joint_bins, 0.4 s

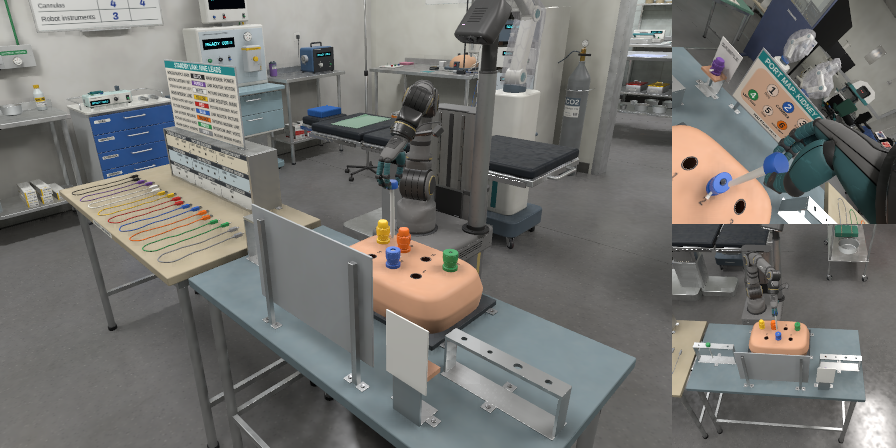R joints -19 -11 16 96 -20 65 40, 396 193 347, 0 0 -100, 100 -2 0, 23, tips 12 20 105, 20 55 105, 5 55 106. Torso joints 472. Base. Camera 1272 984 757, -60 -69 -40, -74 67 -4

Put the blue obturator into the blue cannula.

127 128 130 135 126 122 132 25 128 128 128 128 128 128 128 128 128 128 128 128 128
